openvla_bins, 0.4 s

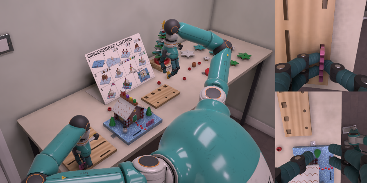R 151 -96 1323, -1 82 58, 69 43 -59, 23, tips 0 -21 145, 12 19 146, -12 20 147. L -225 304 1121, -5 78 62, 69 48 -54, 1, tips 0 10 144, 12 -8 146, -12 -8 146. Base. Camera 937, 0 -82 -58

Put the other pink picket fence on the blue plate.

128 128 128 128 128 128 47 128 128 128 128 128 128 128 128 128 128 120 123 128 128 128 0 128 128 128 128 128 128 128 129 128 128 128 128
